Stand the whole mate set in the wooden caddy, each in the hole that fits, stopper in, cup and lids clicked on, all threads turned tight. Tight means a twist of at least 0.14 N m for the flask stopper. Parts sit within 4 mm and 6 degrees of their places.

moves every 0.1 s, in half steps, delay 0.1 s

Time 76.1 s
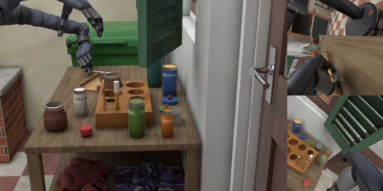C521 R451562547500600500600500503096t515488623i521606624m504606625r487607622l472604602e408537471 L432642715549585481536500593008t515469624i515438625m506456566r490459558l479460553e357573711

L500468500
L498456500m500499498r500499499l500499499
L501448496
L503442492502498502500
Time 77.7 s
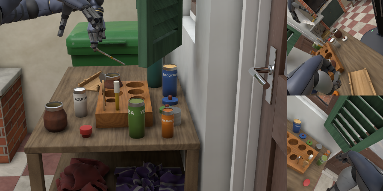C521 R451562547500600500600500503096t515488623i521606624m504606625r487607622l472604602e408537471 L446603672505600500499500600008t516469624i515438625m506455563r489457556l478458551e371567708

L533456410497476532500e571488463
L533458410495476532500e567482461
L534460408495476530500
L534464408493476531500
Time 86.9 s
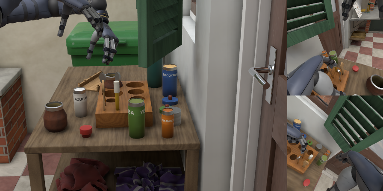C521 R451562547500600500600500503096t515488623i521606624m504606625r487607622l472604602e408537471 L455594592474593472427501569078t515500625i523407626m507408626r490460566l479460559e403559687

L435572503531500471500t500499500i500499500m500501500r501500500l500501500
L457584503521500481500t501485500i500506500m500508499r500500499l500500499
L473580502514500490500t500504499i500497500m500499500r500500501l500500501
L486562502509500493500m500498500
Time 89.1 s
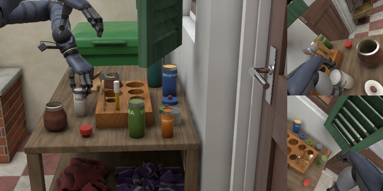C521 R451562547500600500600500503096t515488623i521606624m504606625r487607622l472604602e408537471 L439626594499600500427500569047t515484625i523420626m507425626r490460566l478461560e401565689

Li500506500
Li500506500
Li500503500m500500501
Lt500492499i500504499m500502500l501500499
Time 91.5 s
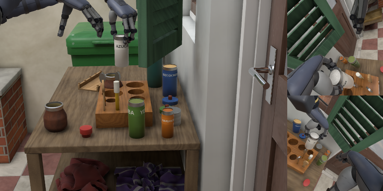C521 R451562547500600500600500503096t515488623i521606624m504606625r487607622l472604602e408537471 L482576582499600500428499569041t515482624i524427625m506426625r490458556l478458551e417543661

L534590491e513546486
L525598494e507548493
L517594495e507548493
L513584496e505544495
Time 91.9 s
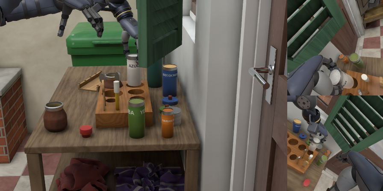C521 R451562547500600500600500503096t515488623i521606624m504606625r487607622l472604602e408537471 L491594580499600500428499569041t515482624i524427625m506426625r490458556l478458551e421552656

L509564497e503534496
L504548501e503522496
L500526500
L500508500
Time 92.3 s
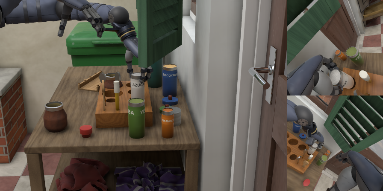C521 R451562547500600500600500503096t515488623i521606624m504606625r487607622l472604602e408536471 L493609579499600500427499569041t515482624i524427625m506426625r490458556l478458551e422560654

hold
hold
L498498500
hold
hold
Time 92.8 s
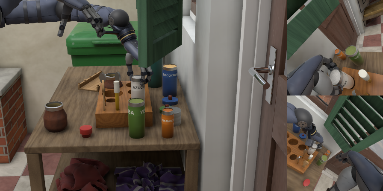C521 R451562547500600500600500503096t515488623i521606624m504606625r487607622l472604602e408536471 L493611579499600500427499569041t515482624i524427625m506426625r490458556l478458551e422561654

hold
L498502500
L498506500
L498508500
L500508500
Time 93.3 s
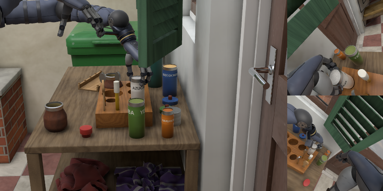C521 R451562547500600500600500503096t515488623i521606624m504606625r487607622l472604602e408536471 L493611579499600500427499569041t515482624i524427625m506426625r490458556l478458551e422561654

L500510500t503478495r500499500
L498510500
L498510500
L498510500
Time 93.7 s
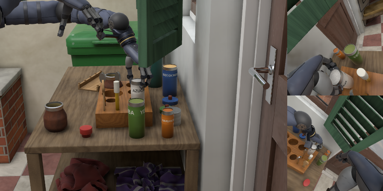C521 R451562547500600500600500503096t515488623i521606624m504606625r487607622l472604602e408536471 L493614579499600500427500569041t515482624i524427625m506426625r490457556l478458551e422562654

L500510500
L500510500
L498510500500500498500
L498510500
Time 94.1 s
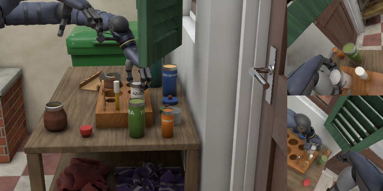C521 R451562547500600500600500503096t515488623i521606624m504606625r487607622l472604602e408536471 L493616579499600500427499569041t515482624i524427625m506426625r490457556l478458551e421564654

L500508500
L500510500
L498510500
L498510500
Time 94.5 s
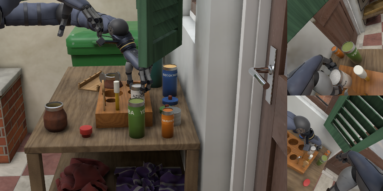C521 R451562547500600500600500503096t515488623i521606624m504606625r487607622l472604602e408536471 L493619579500600500427500569041t515482624i524427625m506426625r490457556l478458551e421565654

L500510502
L500510500
L500508500
L500508500
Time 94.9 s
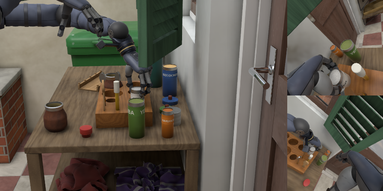C521 R451562547500600500600500503096t515488623i521606624m504606625r487607622l472604602e408536471 L493621579500600500427500569041t515482624i524427625m506426625r490457556l478458551e421566654

L500508500
hold
L498500500
hold
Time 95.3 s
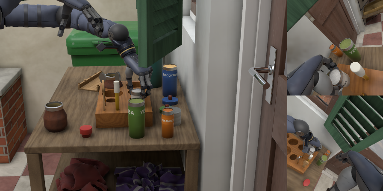C521 R451562547500600500600500503096t515488623i521606624m504606625r487607622l472604602e408536471 L493623579500600500427500569041t515482624i524427625m506426625r490457556l478458551e421567654

hold
Lt501486498i499509499m500506499
Lt500497500i500502500m500502500
Lt500501500i500499500m500499500
Lt500502500i500498500m500498500
Lt500503500i500497500m500496500
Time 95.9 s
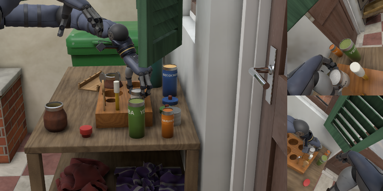C521 R451562547500600500600500503096t515488623i521606624m504606625r487607622l472604602e408536471 L493623579500600500427500569044t515484624i524426626m506425625r490457556l478458551e421567654

Lt500505500i500494500m500495500r500500501l500501501
Lt500508500i500489500m500490500r500502503l501502503
L500498500i500491500r500503504l501502506
Lr500502506l500501503
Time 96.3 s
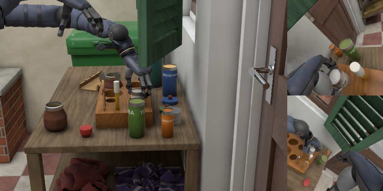C521 R451562547500600500600500503096t515488623i521606624m504606625r487607622l472604602e408536471 L493623579500600500427500569055t515489624i524419626m507419625r490458557l478459552e421567654

Lr500500504l501502503
Lr500500503l501501503
L500498500r500500502l501501503
Lr500500502
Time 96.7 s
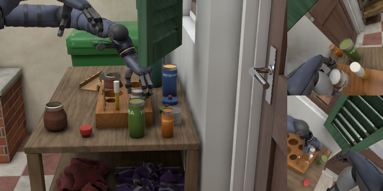C521 R451562547500600500600500503096t515488623i521606624m504606625r487607622l472604602e408536471 L493623579500600500427500569065t515493624i524413626m507414625r490460563l479461557e421567654

Lr500500502l500500502
Lr500500502
hold
L500486500t500506500i499494500m500494500
L498462502500502500500e501472504
L491436507500504500500e498462514
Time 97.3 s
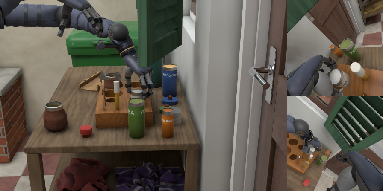C521 R451562547500600500600500503096t515488623i521606624m504606625r487607622l472604602e408536471 L493622579500600500427500569067t515494624i524412626m507412625r490460566l479461560e421567654

L479420517500508500500
L463414528500516500500
L442418541500526500500
L423432548500534502500
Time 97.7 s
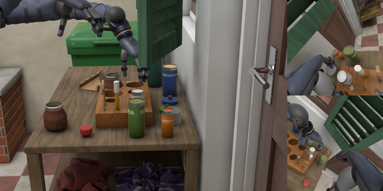C521 R451562547500600500600500503096t515488623i521606624m504606625r487607622l472604602e408537471 L488606583501600500432500574076t515499624i523408626m507408625r490460566l479461560e419559661

L406454551500540502500e459486576
L392476549500546502500
L382494541502548502500
L382514529500548502500
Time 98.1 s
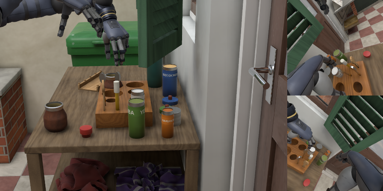C521 R451562547500600500600500503096t515488623i521606624m504606625r487607622l472604602e408537471 L468595593501600500457500590076t515499624i523408626m507408625r490460566l479461560e410556677

L388538518500546502500e461528548
L397562507500542502500e470528534
L405582498499536504500
L412594491501534504500
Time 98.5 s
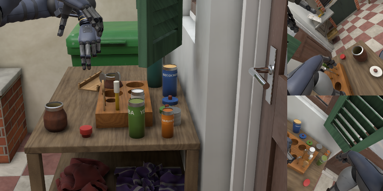C521 R451562547500600500600500503096t515488623i521606624m504606625r487607622l472604602e408537471 L444602597501600500489500599076t515499624i523408626m507408625r490460566l479461560e402561688

L417598486500532502500
L422596483500528502500
L430590482500524500500
L446576485500520500500e502530490
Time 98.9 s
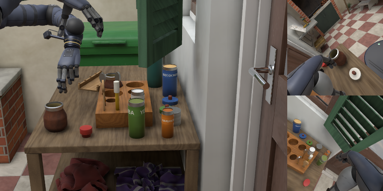C521 R451562547500600500600500503096t515488623i521606624m504606625r487607622l472604602e408537471 L425623595500600500513500599076t515499624i523408626m507408625r490460566l479461560e399572690

L467558488500512500500
L483536493500506500500
hold
L498502500
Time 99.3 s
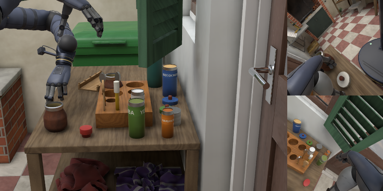C521 R451562547500600500600500503096t515488623i521606624m504606625r487607622l472604602e408537471 L417636592500600500523500597076t515499624i523408626m507408625r490460566l479461560e399578688

hold
hold
L500508500t500495500i500503500m500505500
L500518500
L500522500t500495500i500503500m500505500
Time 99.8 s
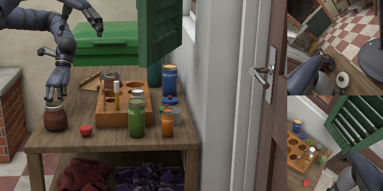C521 R451562547500600500600500503096t515488623i521606624m504606625r487607622l472604602e408537471 L417637592500600500523500597075t515498624i523408626m507409625r490460566l479461560e399578688

L500524500t500495500i500503500m500505500
L500524500t500495500i500503500m500505500
L500524500t500495500i501503500m500505500
L500522500t500496500i501503500m500505500
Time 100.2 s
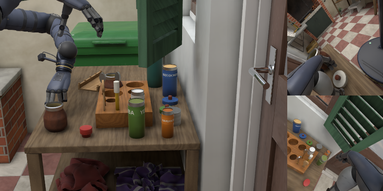C521 R451562547500600500600500503096t515488623i521606624m504606625r487607622l472604602e408537471 L417643592500600500523500597061t515491624i523413626m506416625r490460566l479461560e399582688

L498520500t500496500i500503500m500505500
L500512500t500496500i500504500m500505500
Lt500496500i500504500m500505500
Lt500496500i500504500m500505500
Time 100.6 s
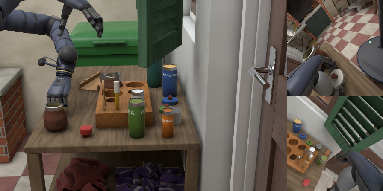C521 R451562547500600500600500503096t515488623i521606624m504606625r487607622l472604602e408537471 L417646592500600500523500597053t515487624i524416626m506422625r490460566l479461560e398583687

Lt500501500i500505500m499500500
Li500505500m500499500
Li500505500
Li500506500
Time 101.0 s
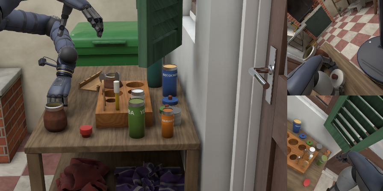C521 R451562547500600500600500503096t515488623i521606624m504606625r487607622l472604602e408537471 L417646592500600500523500597049t515486624i524422626m506423625r490460566l479461560e398583687

Li500506500
Lt500499500i500502500m500501500
Lt500487499i499505499m500506499r500500499l500500499
Lt501476496i499509497m500511497r500500497l501500497
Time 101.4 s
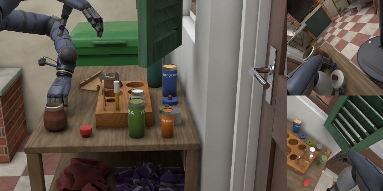C521 R451562547500600500600500503096t515488623i521606624m504606625r487607622l472604602e408537471 L417646592500600500523500597048t515488624i524427626m506423625r490460566l479461560e398583687

Lt502469493i498514496m499513496
Lt503471493i498515496r500500497l501499497
Lt503471493i498517497m499514496r500500497l501499497
L500496500m500514496
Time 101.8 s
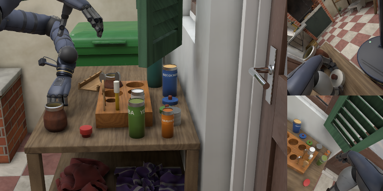C521 R451562547500600500600500503096t515488623i521606624m504606625r487607622l472604602e408537471 L417646592500600500523500597043t515484624i523426625m506425625r490460563l479461556e398583687

L504474499r500500497l500500498
L512448498500498500500l500500498
L527428496500494502500r500499497l500500498
L540418492500492500500e517460495
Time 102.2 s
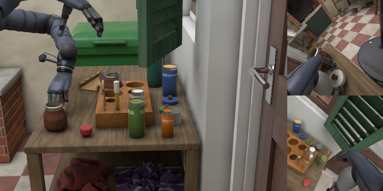C521 R451562547500600500600500503096t515488623i521606624m504606625r487607622l472604602e408537471 L418641592500600500523500597043t515484624i524427626m506426625r490460560l479460554e399581688

L550414490500490500500r500499498l500499498e522456489
L557412489500488500500e523456486
L559412490500488500500
L561412490500488500500r500499499l500499499
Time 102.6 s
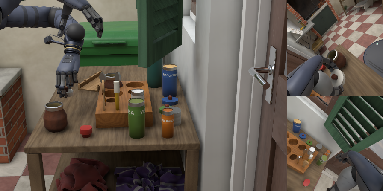C521 R451562547500600500600500503096t515488623i521606624m504606625r487607622l472604602e408537471 L431619590500600500514500599043t515484624i524427626m506426625r490459557l478459552e405569684

L561414490500488500500
L565416489500488500500
L571426488500486500500
L579440487500484500500e527466460
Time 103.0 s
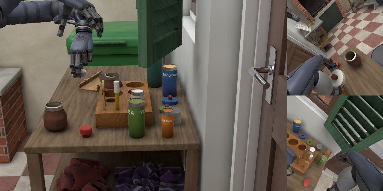C521 R451562547500600500600500503096t515488623i521606624m504606625r487607622l472604602e408537471 L443603588500600500506500600043t515484624i524427626m506426625r490458556l478458551e409564680

L588462484500482500500e528472456
L596478484500482498500e529480448
L602492483500480498500
L604500483500478500500
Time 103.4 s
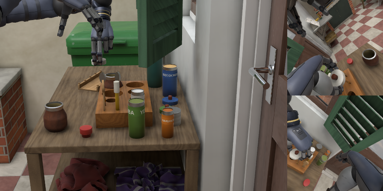C521 R451562547500600500600500503096t515488623i521606624m504606625r487607622l472604602e408537471 L462593585499600500493500600043t515484624i524427626m506426625r490458556l478458551e415558670

L598510484500480498500
L590526485500482498500
L573548488500486498500e517514444
L554568491500490498500
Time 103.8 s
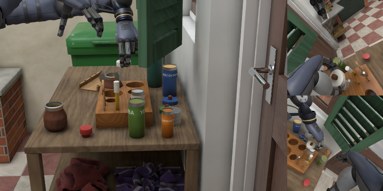C521 R451562547500600500600500503096t515488623i521606624m504606625r487607622l472604602e408537471 L483595581499600500478500598043t515484624i524427626m506426625r490458556l478458551e421559655

L537574496500492498500
L523572498500494498500
L511558498
L504542501
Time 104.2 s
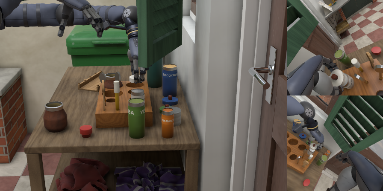C521 R451562547500600500600500503096t515488623i521606624m504606625r487607622l472604602e408537471 L492610580499600500472500596043t515484624i524427626m506426625r490458556l478458551e423565647

L500520500
L500506500
hold
hold
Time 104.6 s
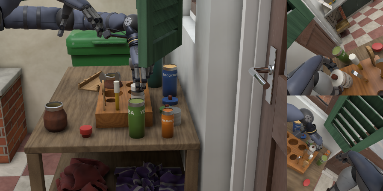C521 R451562547500600500600500503096t515488623i521606624m504606625r487607622l472604602e408537471 L493616580499600500472500596043t515484624i524427626m506426625r490458556l478458551e423568646

Lt503466490i498519495m500515495r499499499
L499500496t504459486i498522493m500519494
L497502493500500502500t505458486i497523493
L497506495t505458485i497523493m499520493
L498508498
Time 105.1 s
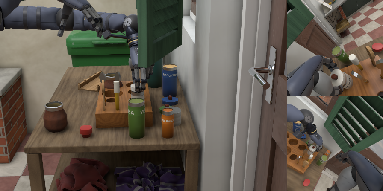C521 R451562547500600500600500503096t515488623i521606624m504606625r487607622l472604602e408537471 L493616579499600500472500596042t515484624i524427626m507426625r490457556l478458551e423568646

L500510500
L500510500
L500510500
L498508500
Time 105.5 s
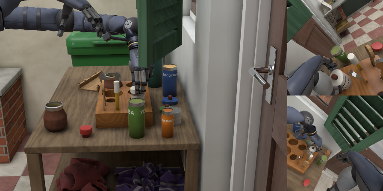C521 R451562547500600500600500503096t515488623i521606624m504606625r487607622l472604602e408537471 L493618579499600500472500596042t515483624i524427626m506426625r490457556l478458551e423570646

L498510500
L500510500
L500512500
L500516502
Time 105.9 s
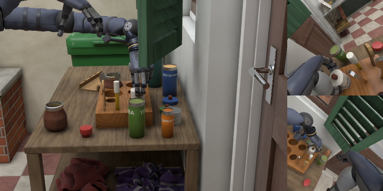C521 R451562547500600500600500503096t515488623i521606624m504606625r487607622l472604602e408537471 L492620578499600499472500596042t516483624i524427626m506426625r490457556l478458551e423571645

L500520502
L500522502
L500522500
hold
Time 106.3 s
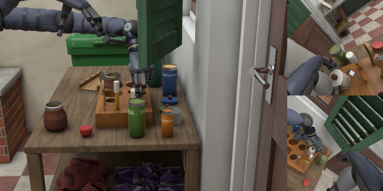C521 R450562547500600500600500503096t515488623i521606624m504606625r487607622l472604602e408537471 L492620578499600499472501596042t516484624i524427625m506426625r490457556l478458551e423571645

hold
L500512502t502467491i498517496m500514496
L500504502t501488498i499506499m500505499e502492500
L500502502t500501500i500499500m500499500
Lt500502500i500498500m500498500
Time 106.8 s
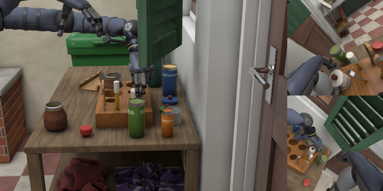C521 R451562547500600500600500503096t515488623i521606624m504606625r487607622l472604602e408537471 L493620578499600499472500596044t516485624i524427625m506426625r490457556l478458551e423570645

Lt500503500i500497500m500497500
Lt500503500i500496500m500496500
Lt500509500i500488500m500487501r500502504l500501504
Li500488500r500501504l500501503
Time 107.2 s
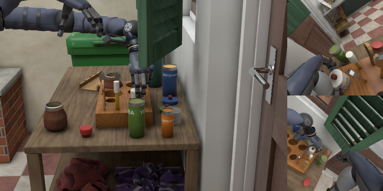C521 R451562547500600500600500503096t515488623i521606624m504606625r487607622l472604602e408537471 L492621579499600500472500596052t515489624i524423626m506421625r490457556l478458551e423570646

L500498500t500501500i500496500m500497500r500502507l501502506
L500484502t500505500i500493500m500494500l500500503
L501466506500496500500t500508500i500491500m500492500r500500504l500499503
L504448525500490500500r500500502l500500502
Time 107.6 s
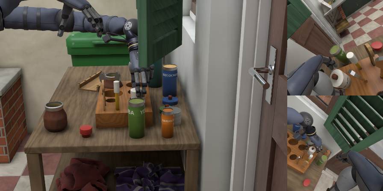C521 R451562547500600500600500503096t515488623i521606624m504606625r487607622l472604602e408537471 L493618579499600500471500596070t515496624i524411626m506411626r490460563l478460556e423570646

L508436548500482500500r500500502
L513444577500472500500
L518456600500462500500r500500501l501500501e477470575
L521468615500456500500r500500501l501500501e471472578
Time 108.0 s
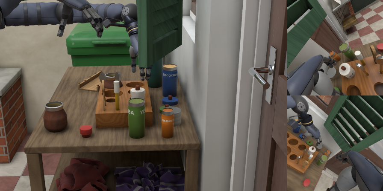C521 R451562547500600500600500503096t515488623i521606624m504606625r487607622l472604602e408536471 L495605595499600499452500588083t515503624i524405626m506405626r490459565l478460558e420562659

L522474623500454500500e467474574
L522476625502454500500l500501501
L522476623502454500500
L522478623500454500500
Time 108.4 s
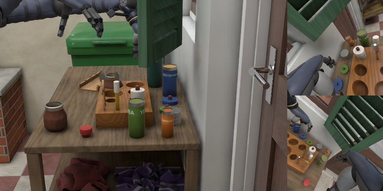C521 R451562547500600500600500503096t515488623i521606624m504606625r487607622l472604602e408537471 L500600619499600499427500569083t515503624i524405626m506405626r490460566l479461559e414558671

L524478626500452500500e475480538
L524478626502452500500e477480531
L522476623502454500500e480482523
L522480621502454500500e483486515
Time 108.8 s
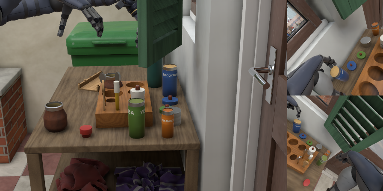C521 R451562548500600500600500503096t515488623i521606624m504606625r487607622l472604602e408536471 L505596647499600499408500538083t515503624i524405626m506405626r490460566l478461560e408554680

L523482619502454498500e492488509
L521490607502460498500e498492502
L515500590502466500500
L510512559502476500500
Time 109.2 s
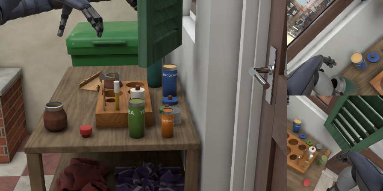C521 R451562548500600500600500503096t515488623i521606624m504606625r487607622l472604602e408537471 L509593672500600500400500506083t515503624i524405626m506405626r490460566l478461560e406552682

L507520532502488500500
L504514511500496500500
L500504502
hold
